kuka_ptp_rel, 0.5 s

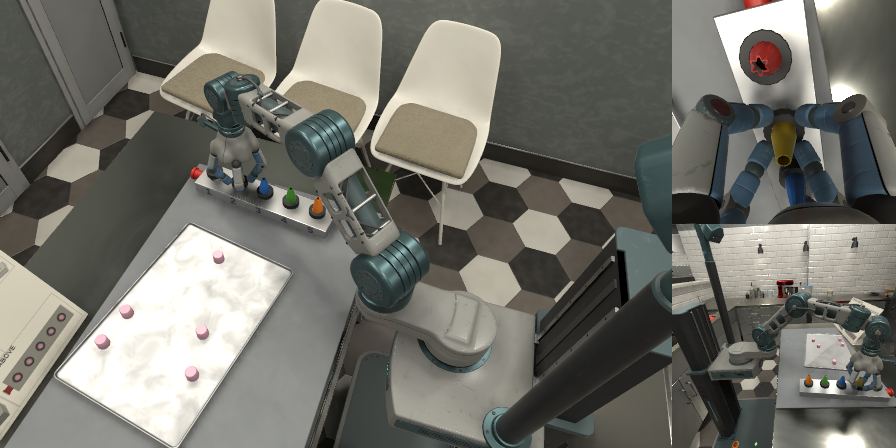R joints 5 25 41 68 -1 72 125, 644 -252 76, 0 0 -100, -90 -44 0, 36, tips 0 -27 157, 28 0 157, 0 27 158, -27 0 157. Torso joints 583. Base. Camera 228 496 993, 13 -59 -79, -96 -28 5

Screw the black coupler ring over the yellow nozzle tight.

PTP_REL {A1 -0.88, A2 1.27, A3 0.30, A4 -0.45, A5 -0.38, A6 0.14, A7 11.16}
GRIP(21.0)
SET_index({index_x -1.1, index_y 1.0, index_z 0.2})
SET_middle({middle_x 0.0, middle_y -1.1, middle_z -0.1})
SET_ring({ring_x -0.5, ring_y 1.0, ring_z 0.8})
